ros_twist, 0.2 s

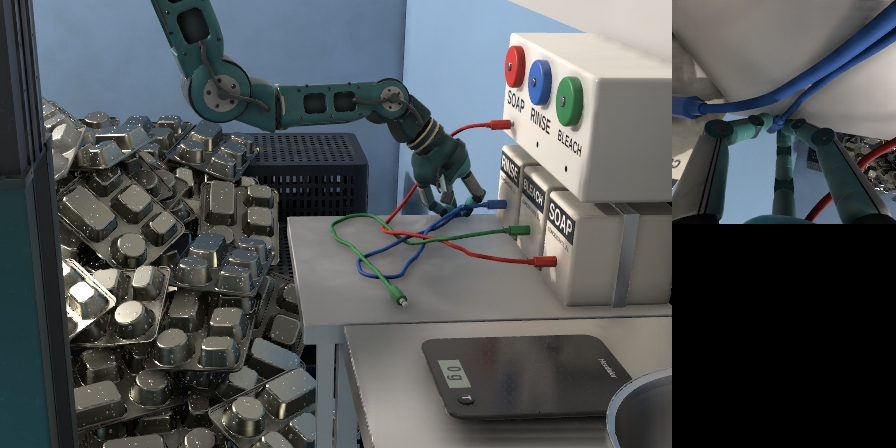R 577 120 916, 34 41 -84, -79 62 -1, 7, tips 0 -24 152, 4 2 153, -6 4 155. Base. Camera 176 -1273 1414, 14 93 -35, 99 -14 2

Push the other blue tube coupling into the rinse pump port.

twist: {linear: {x: 0.000, y: 0.000, z: 0.000}, angular: {x: 0.00, y: 0.00, z: 0.00}}
gripper: {position: 0.035}
thumb: {thumb_x: 0.000, thumb_y: 0.056, thumb_z: -0.039}
index: {index_x: -0.056, index_y: -0.031, index_z: -0.078}
middle: {middle_x: 0.051, middle_y: -0.034, middle_z: -0.084}
cmd_vel: {linear: {x: 0.000, y: 0.000}, angular: {z: 0.00}}
